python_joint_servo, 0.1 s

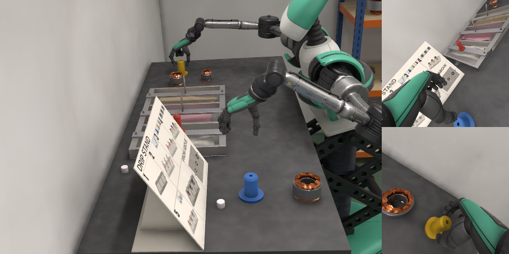R joints 105 75 -86 68 83 -56 9, 616 -577 60, 1 -1 -100, 97 -25 1, 49, tips 15 15 124, 24 79 125, 6 79 125, -10 40 66, -22 39 59. L joints 128 103 -82 111 107 -84 -14, 419 432 198, 0 0 -100, -90 44 -1, 71, tips 15 -4 125, 21 -90 126, 4 -90 126, -13 -90 122, -27 -92 108. Torso joints 149. Base. Camera 539 1632 845, 2 -89 -46, -100 1 -7
right.servo_j([1.825, 1.306, -1.509, 1.184, 1.449, -0.975, 0.155])
right.gripper.move(0.049)
right.move_thumb(0.015, 0.015, 0.124)
right.move_index(0.024, 0.079, 0.125)
right.move_middle(0.006, 0.079, 0.125)
right.move_ring(-0.010, 0.040, 0.066)
right.move_little(-0.022, 0.039, 0.059)
left.servo_j([2.228, 1.792, -1.432, 1.943, 1.860, -1.465, -0.238])
left.gripper.move(0.071)
left.move_thumb(0.015, -0.004, 0.125)
left.move_index(0.021, -0.090, 0.126)
left.move_middle(0.004, -0.090, 0.126)
left.move_ring(-0.013, -0.090, 0.122)
left.move_little(-0.027, -0.092, 0.108)
torso.move(0.149)
base.move(0.000, 0.000, 0.000)

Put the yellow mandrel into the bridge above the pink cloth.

right.servo_j([1.824, 1.309, -1.509, 1.193, 1.446, -0.975, 0.162])
right.gripper.move(0.044)
right.move_thumb(0.015, 0.020, 0.124)
right.move_index(0.024, 0.077, 0.125)
right.move_middle(0.006, 0.077, 0.125)
right.move_ring(-0.010, 0.040, 0.065)
right.move_little(-0.021, 0.039, 0.059)
left.gripper.move(0.070)
left.move_little(-0.027, -0.091, 0.109)
